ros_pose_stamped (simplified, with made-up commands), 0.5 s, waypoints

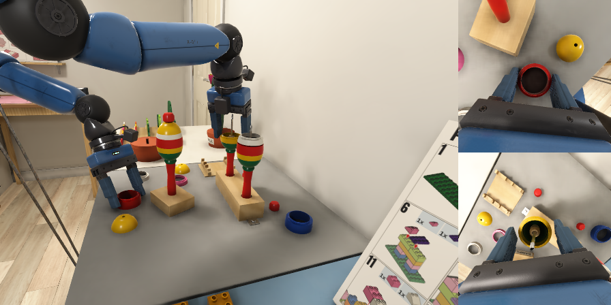R 560 67 158, 17 19 -97, 73 -68 0, 70. L 295 55 17, 28 -38 -88, -80 -60 0, 59. Base. Camera 347 -536 339, 31 89 -34, 95 -31 4
right_pose: {position: {x: 0.5602, y: 0.0667, z: 0.1580}, orientation: {x: -0.910, y: -0.395, z: -0.119, w: 0.052}}
right_gripper: {position: 0.0698}
left_pose: {position: {x: 0.2950, y: 0.0549, z: 0.0172}, orientation: {x: 0.868, y: -0.434, z: 0.217, w: 0.109}}
left_gripper: {position: 0.0591}
base: {forward: 0.0000, left: 0.0000, turn_left: 0.000}

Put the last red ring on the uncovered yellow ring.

right_pose: {position: {x: 0.5605, y: 0.0668, z: 0.1676}, orientation: {x: -0.910, y: -0.394, z: -0.118, w: 0.053}}
left_pose: {position: {x: 0.2954, y: 0.0551, z: 0.0269}, orientation: {x: 0.868, y: -0.434, z: 0.217, w: 0.108}}
left_gripper: {position: 0.0480}
